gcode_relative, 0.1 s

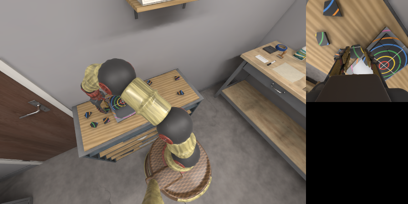R 577 322 77, 0 1 -100, 72 -69 0, 49. Base. Camera 40 169 869, 46 -23 -86, -44 -90 1

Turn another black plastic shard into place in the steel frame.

G91 G1 X-6.3 Y-27.0 Z0.1 A-0.1 B0.1 C8.2 S43.3
